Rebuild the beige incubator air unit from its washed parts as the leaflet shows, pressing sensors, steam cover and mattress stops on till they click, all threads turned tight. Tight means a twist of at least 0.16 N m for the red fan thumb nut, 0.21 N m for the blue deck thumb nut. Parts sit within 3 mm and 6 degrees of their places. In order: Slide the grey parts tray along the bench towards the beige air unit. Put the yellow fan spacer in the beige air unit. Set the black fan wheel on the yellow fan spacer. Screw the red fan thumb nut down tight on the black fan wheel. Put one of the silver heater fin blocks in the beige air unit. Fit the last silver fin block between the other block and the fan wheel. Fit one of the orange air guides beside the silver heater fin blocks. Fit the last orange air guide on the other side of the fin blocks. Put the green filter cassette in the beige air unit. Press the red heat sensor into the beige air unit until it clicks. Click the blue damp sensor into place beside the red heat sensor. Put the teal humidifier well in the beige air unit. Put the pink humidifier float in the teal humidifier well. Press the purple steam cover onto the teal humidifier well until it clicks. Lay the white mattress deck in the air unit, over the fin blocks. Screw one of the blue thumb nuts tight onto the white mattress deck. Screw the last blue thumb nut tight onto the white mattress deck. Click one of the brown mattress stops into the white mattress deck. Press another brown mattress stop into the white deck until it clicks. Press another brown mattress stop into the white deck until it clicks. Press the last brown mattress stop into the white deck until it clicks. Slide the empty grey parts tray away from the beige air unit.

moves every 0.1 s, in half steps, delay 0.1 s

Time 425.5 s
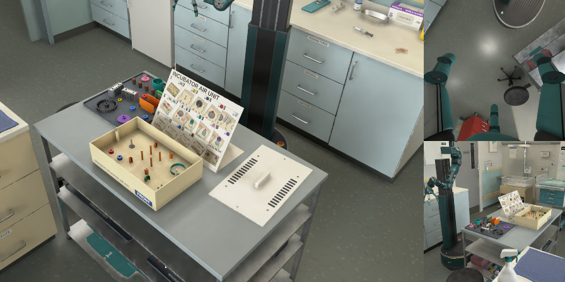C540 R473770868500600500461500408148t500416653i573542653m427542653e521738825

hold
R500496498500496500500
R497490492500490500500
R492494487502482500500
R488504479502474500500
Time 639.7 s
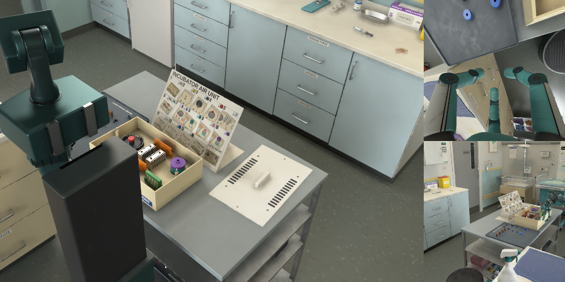C540 R357785595487597521498521402043t500470652i526515652m474515652e386761509

B481500500
B490500500
B497500498
B500500492
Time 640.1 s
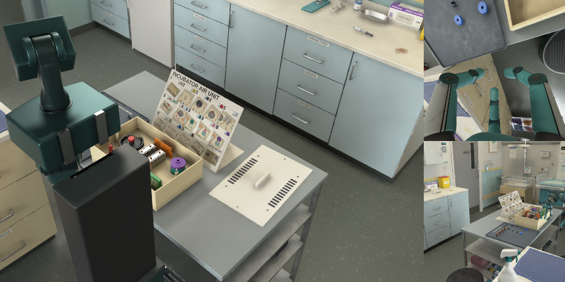C540 R363785590487597521498521402043t500470652i526515652m474515652e390761505

B500500483
B500500474
B500500465
R504498500 B500500457
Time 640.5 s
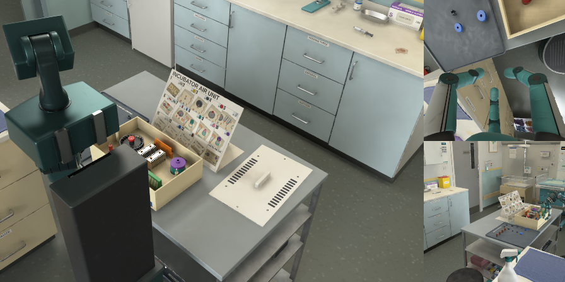C540 R369785593489597522493521402043t500470652i526515652m474515652e394761507

B500500449
B500500443
R502502500 B500500436
B500500430
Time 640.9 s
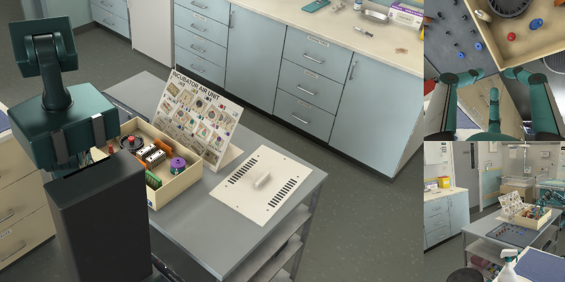C540 R389785599491597523481521404043t500470652i526515652m474515652e401761510

B500500425
R502498500 B500500421
B500500417
B500500414
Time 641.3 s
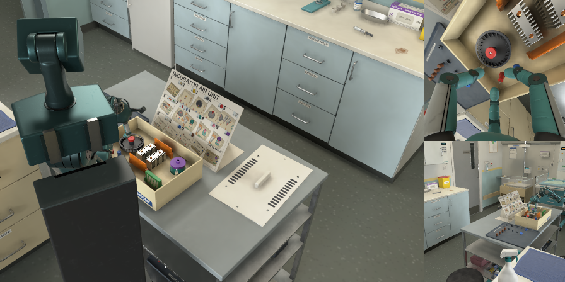C540 R426785602497597524459521411043t500470652i526515652m474515652e418761513

B500500412
B500500412
B500500412
B500500413
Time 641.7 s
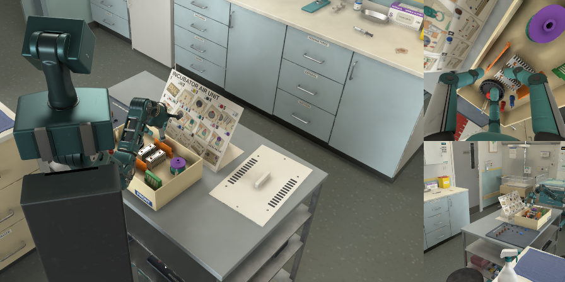C540 R464785597503597524438521424043t500470652i526515652m474515652e435761512

B500500415
B500500418
B500500422
B500500427
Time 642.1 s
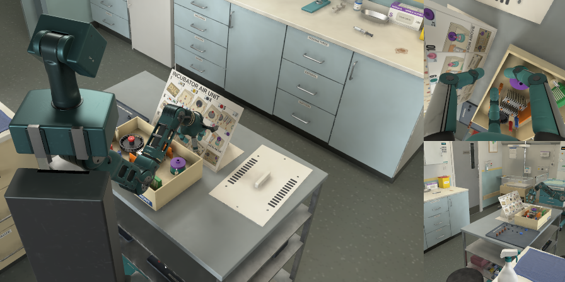C540 R494785584508597523424521439043t500470652i526515652m474515652e446761508

B500500433
B500500439
B500500446
R498500500 B500500454
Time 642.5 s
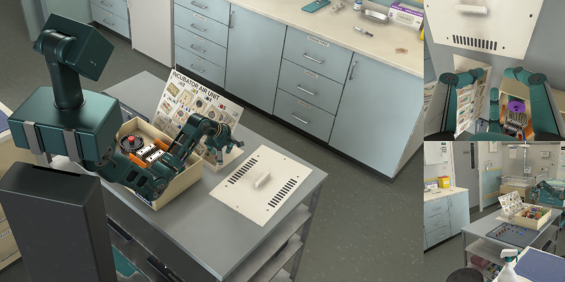C540 R520785568512597521413521455043t500470652i526515652m474515652e458761502

B500500461
R498500502 B500500470
B500500478
R498500502 B500500488
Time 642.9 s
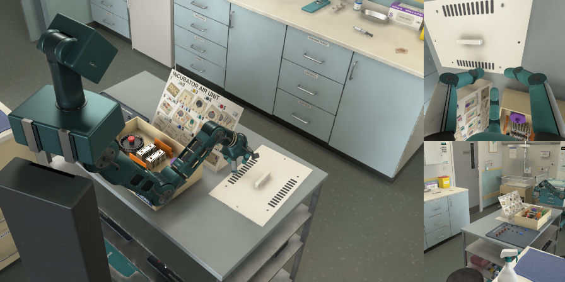C540 R533785555515597520408521466043t500470652i526515652m474515652e464761498

R498500502
hold
hold
hold
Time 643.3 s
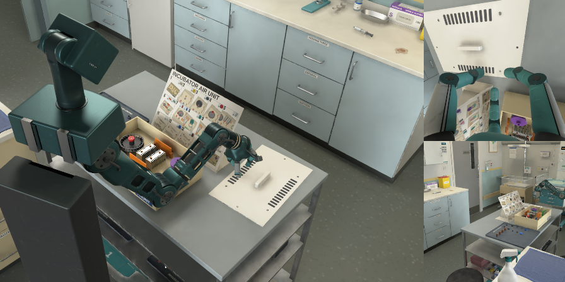C540 R535785553515597519408521468043t500470652i526515652m474515652e465761497

hold
R511488509
R526478519
R548472535500498500500
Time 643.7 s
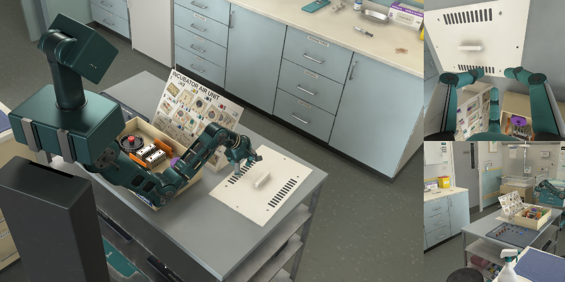C540 R536785554515597519408521467043t500470652i526515652m474515652e466760498

R566476549
R579474560500496500500
R583474561
R581474557500498498500
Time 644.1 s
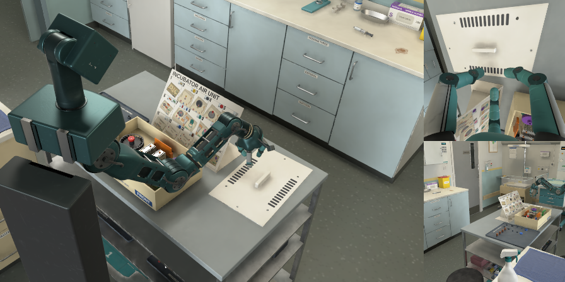C540 R548780563514597519408520466043t500470652i526515652m474515652e476749506

R570478553500498498500
R550494537
R531508523
R513514511
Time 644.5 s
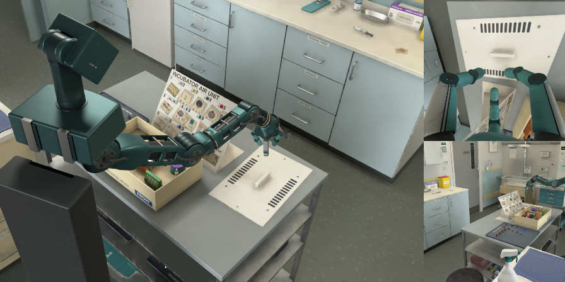C540 R562776573514597518409520464043t500470652i526515652m474515652e487730514

hold
hold
hold
R500504500
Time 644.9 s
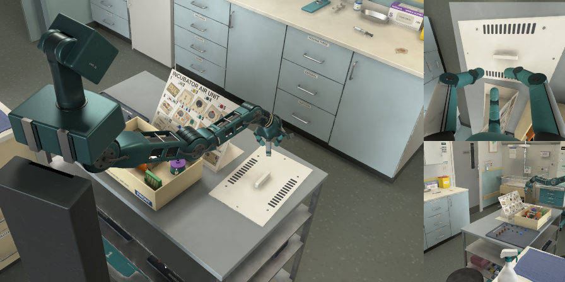C540 R564777575515597519409521464043t500470652i526515652m474515652e489727515

R500512500e500514498
R500524500e500528498
R500538500e500542498
R500548500e500546500
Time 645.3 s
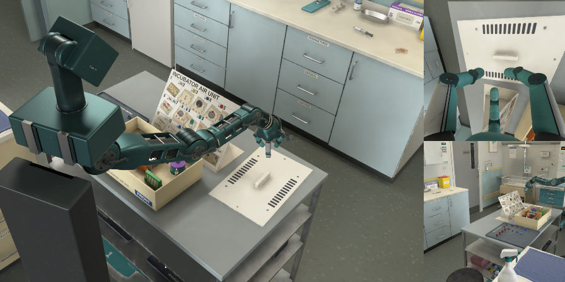C540 R564780575515597519409521464043t500470652i526515652m474515652e489729515

R500558500e500548500
R500556500e500548500
R500552500e500548500
R500546500e500548500
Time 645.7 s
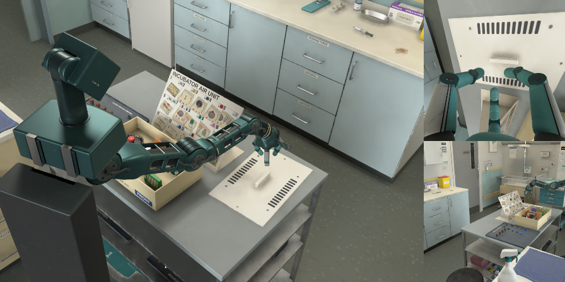C540 R564791575515597519409521464043t500470652i526515652m474515652e489739515

R500544500e500548500
R500546500e500548500
R500548500e500548500
R500548500e500548500
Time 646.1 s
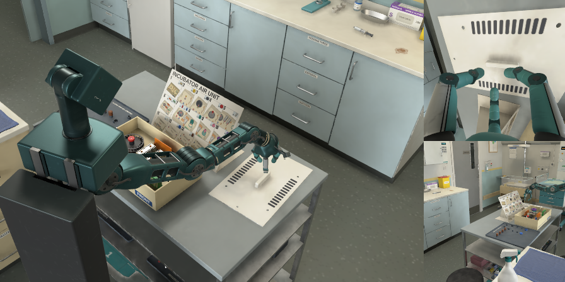C540 R564801575515597519409521464043t500470652i526515652m474515652e489749515

R500546500e500548500
R500546500e500548500
R500544500e500548500
R500536500e500548500
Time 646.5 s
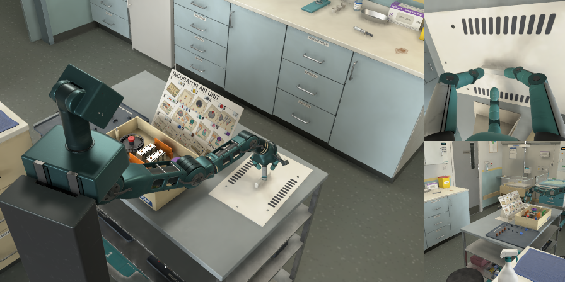C540 R564811575515597519409521464043t500470652i526515652m474515652e489759515

R500524500e500534500
hold
hold
hold
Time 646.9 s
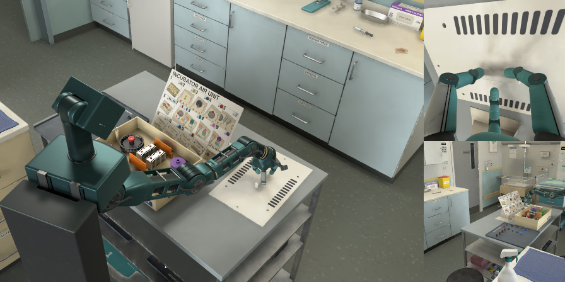C540 R564816575515597519409521464043t500470652i526515652m474515652e489766515

hold
hold
R498518500t500502500i498499500m502499500
R498532498t500504500i496498500m503498500
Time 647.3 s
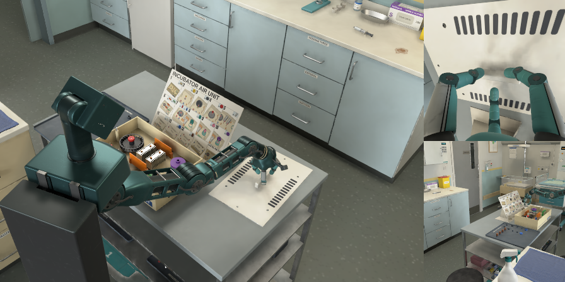C540 R564816575515597519409521464043t500470652i526515652m474515652e489765515

R498532498t500504500
R500518498t500504500i496498500m503498500
R500508500t500504500i496498500m503498500
Rt500504500i496498500m503498500
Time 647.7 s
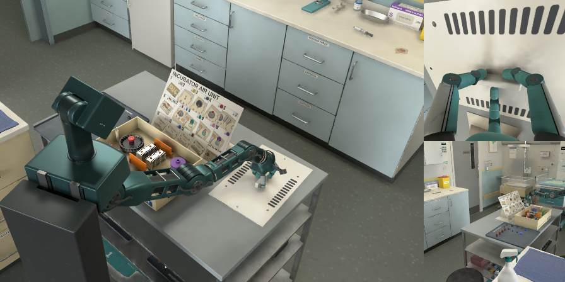C540 R564821574515597519409521464034t500474652i522513652m478513652e488766515

Rt500504500i496498500m503498500
Rt500504500i496498500m503498500
Rt500504500i496498500m503498500
Rt500499500i496497500m504498500
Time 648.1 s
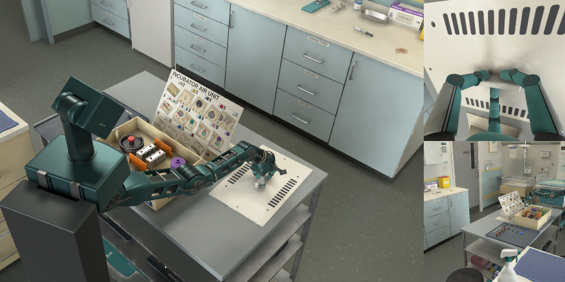C540 R564822574515597519409521464025t500479652i518510653m482511652e488766515

Ri495497500
Ri495497499m499500500
Ri494496499
Ri493496499
hold
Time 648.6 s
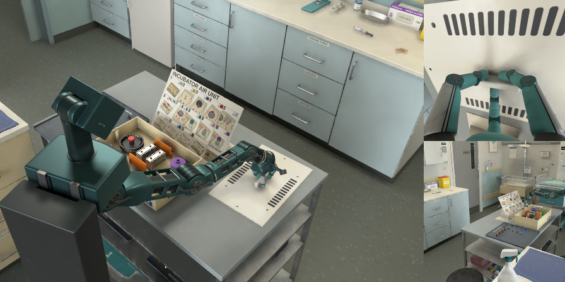C540 R564822574515597519409521464024t500477652i515509653m481511653e488766515

Ri493496499
Ri493496499
R500498500i493496499
R500490500t500510496i484491490m514492493e500494498
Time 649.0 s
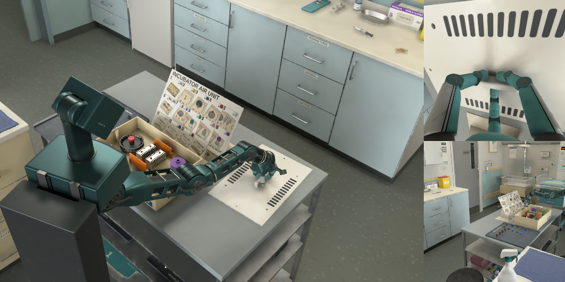C540 R564822574515597519409521464022t500477652i511506654m480512653e488766515

R500478500t500527485i466480469m534480475e500480498
R500464500t500539472i456475445m547473453e500466498
R500450500t500531475i458476443m549472447e500460500
R498442500t500524480i459476445e500460498
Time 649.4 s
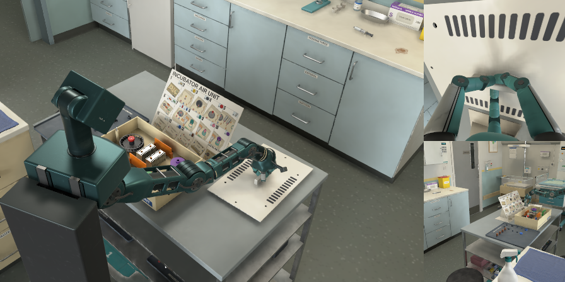C540 R564817574515597519409521464006t500495644i505503650m480512652e488763515

R498440500t500522482i459477446e500462498
R500450500e500462498
R500460498e500464498
R500462498e500462498
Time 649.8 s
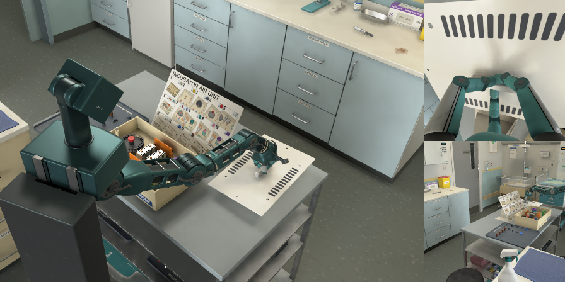C540 R564807574515597519409521464005t500496644i505503650m480512652e488755515

R500456498e500460498
R498456498e500460498
R498456500e500458500
R498456500e500460500
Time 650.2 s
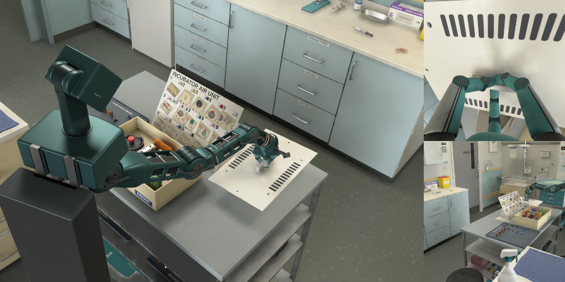C540 R564799574515597519409521464005t500496644i505503650m480512652e488747515

R500456500e500460500
R500458500e500462498
R500460498e500462498
R498458498e500462498
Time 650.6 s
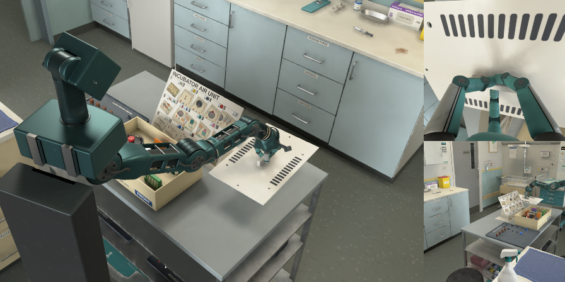C540 R564791574515597519409521464005t500496644i505503650m480512652e488738515

R498456498e500460498
R498452500e500458500
R500452500e500460500
R500458500e500462500
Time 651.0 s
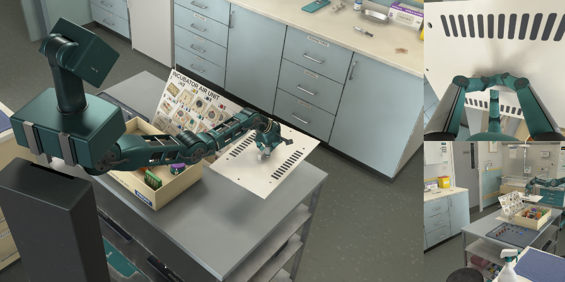C540 R564783574515597519409521464005t500496644i505503650m480512652e488730515

R498462498e500464498
R498460498e500462498
R498456500e500460498
R498460500e500460500
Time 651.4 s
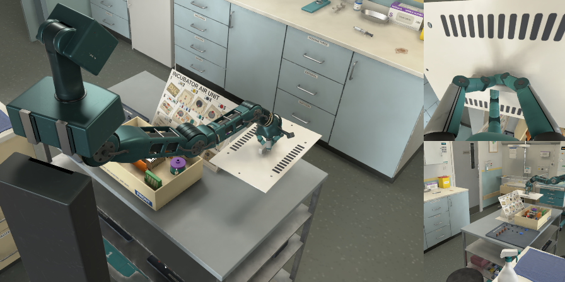C540 R564774574515597519409521464005t500496644i505503650m480512652e488720515

R500470500e500462500
R500482498e500476498
R500492498e500490498
hold
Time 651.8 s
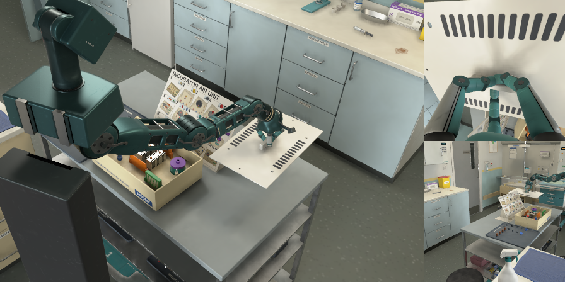C540 R564771574515597519409521464005t500496644i505503650m480512652e488715515

hold
hold
R500492496
R504488483502504500500
R510484465502512500500
